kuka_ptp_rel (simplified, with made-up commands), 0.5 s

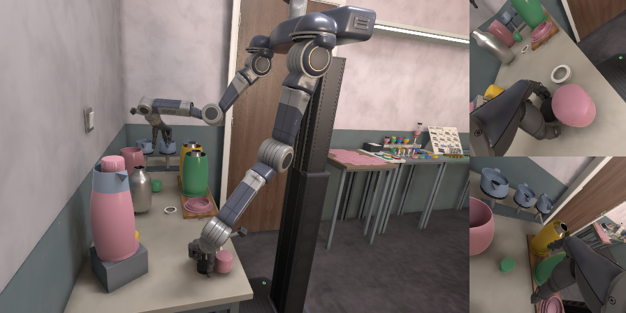R joints 0 44 24 49 -53 -102 104, 502 -402 293, -3 0 -100, -59 -81 2, 96, tips 15 -12 123, 23 104 125, 6 107 125, -10 40 66, -21 39 60. L joints 1 15 35 34 28 -65 -130, 355 193 17, 0 0 -100, -18 98 0, 68, tips 15 -6 124, 24 -88 125, 6 -88 125, -10 -40 66, -21 -39 59. Torso joints 829. Base. Camera 493 908 635, -27 -92 -29, -96 26 8

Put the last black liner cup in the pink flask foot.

R: PTP_REL {A1 0.01, A2 0.05, A3 -0.01, A4 -0.11, A5 -0.01, A6 0.02, A7 0.04}
L: PTP_REL {A1 0.24, A2 0.24, A3 0.02, A4 -0.45, A5 -0.19, A6 0.15, A7 -0.17}
L: GRIP(43.7)
L: SET_thumb({thumb_x -0.1, thumb_y -12.3, thumb_z 0.0})
L: SET_index({index_x 0.0, index_y 12.2, index_z 0.0})
L: SET_middle({middle_x 0.0, middle_y 12.2, middle_z 0.0})
